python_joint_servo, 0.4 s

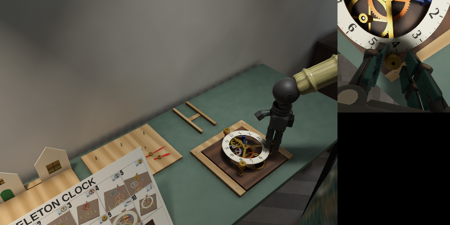R joints 111 67 37 122 -101 -58 -162, 551 -381 86, 0 1 -100, 60 -80 0, 35. Torso joints 828. Base. Camera 80 381 918, 65 -41 -64, -56 -83 -3
arm.servo_j([1.939, 1.166, 0.653, 2.135, -1.769, -1.005, -2.831])
arm.gripper.move(0.035)
torso.move(0.828)
base.move(0.000, 0.000, 0.000)

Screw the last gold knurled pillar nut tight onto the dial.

arm.servo_j([1.908, 1.184, 0.697, 2.138, -1.779, -1.029, -2.147])
arm.gripper.move(0.014)
